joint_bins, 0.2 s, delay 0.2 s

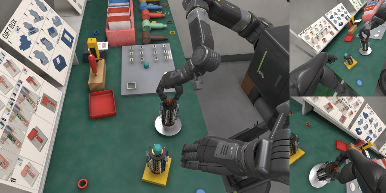R joints 120 11 -105 98 -99 88 -73, 476 0 186, 0 0 -100, 93 -37 0, 20, tips 16 30 123, 24 64 124, 6 66 125, -10 43 56, -22 42 51. L joints 95 57 -47 79 101 -101 -5, 466 339 333, -11 -15 -98, -80 60 0, 96, tips 15 12 123, 21 -106 124, 4 -106 125, -13 -107 122, -28 -104 102. Torso joints 321. Base. Camera 654 557 840, -10 -67 -74, -98 18 -3

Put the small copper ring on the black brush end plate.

129 128 128 128 129 128 128 80 127 119 130 129 134 129 128 134 130 128 127 133 128 126 132 128 128 128 128 128 128 128 255 128 128 128 128 128 128 128 128 128 128 128 128 128 128 128 128 128 128 128
